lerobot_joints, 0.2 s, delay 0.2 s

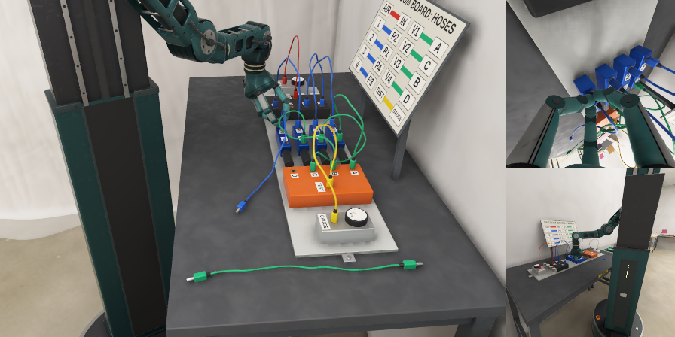R joints -118 34 51 3 -85 98, -68 446 60, 57 20 -80, 75 27 61, 2, tips 0 -1 146, 12 7 151, -11 6 151. Torso joints 791. Base. Camera 906 -169 647, -74 40 -54, 48 88 0
{"j1.pos": -118.4, "j2.pos": 34.3, "j3.pos": 50.6, "j4.pos": 2.8, "j5.pos": -84.9, "j6.pos": 98.3, "grip.pos": 1, "thumb_x.pos": 0.0, "thumb_y.pos": -1.4, "thumb_z.pos": 146.1, "index_x.pos": 11.7, "index_y.pos": 6.7, "index_z.pos": 150.7, "middle_x.pos": -10.9, "middle_y.pos": 6.3, "middle_z.pos": 151.2, "t1.pos": 791.4, "forward.pos": 0.0, "left.pos": 0.0, "turn_left.pos": 0.0}

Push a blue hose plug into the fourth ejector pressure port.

{"j1.pos": -118.5, "j2.pos": 33.5, "j3.pos": 52.2, "j4.pos": 2.8, "j5.pos": -85.7, "j6.pos": 98.5, "grip.pos": 0, "thumb_x.pos": 0.0, "thumb_y.pos": -1.3, "thumb_z.pos": 145.0, "index_x.pos": 11.7, "index_y.pos": 6.7, "index_z.pos": 151.7, "middle_x.pos": -11.0, "middle_y.pos": 6.3, "middle_z.pos": 152.3, "t1.pos": 790.7, "forward.pos": 0.0, "left.pos": 0.0, "turn_left.pos": 0.0}
